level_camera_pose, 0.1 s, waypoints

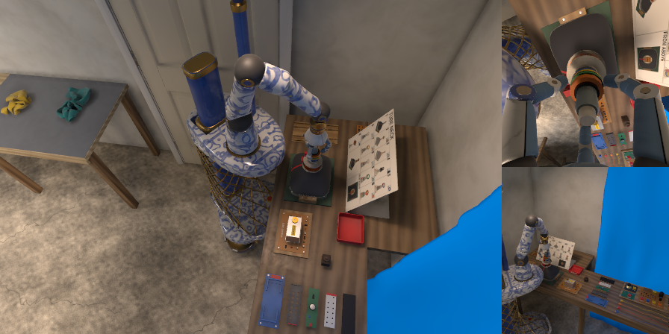R 181 1122 780, 0 100 1, 51 1 -86, 59, tips 0 -37 147, 34 18 147, -32 19 146. Base. Camera 1366, -7 84 53, 100 8 0
R545780445500600501551501414059t500500500i500500500m500500500 B500500500

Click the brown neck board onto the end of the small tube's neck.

R545780445500600501552501414061t500498500i501501500m498501500
